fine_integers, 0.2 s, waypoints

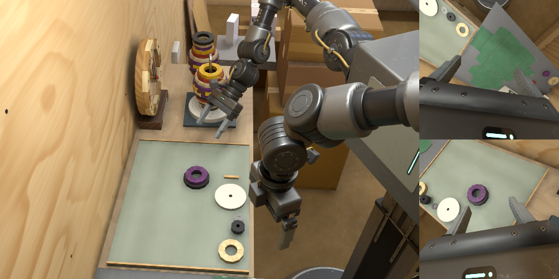R 370 -472 153, 67 22 -71, 31 -95 0, 79. L 453 59 396, 0 0 -100, 0 100 0, 110. Base. Camera 741 461 1091, -26 -66 -70, -93 37 0
37024,-47181,15252,-27599,-4380,-11374,7863,45338,5940,39570,-13,31410,9,11000,0,0,0

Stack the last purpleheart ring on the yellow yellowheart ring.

39986,-43342,12423,-27448,-4757,-11432,7863,45374,5947,39550,-13,31412,8,11000,-7,2,2
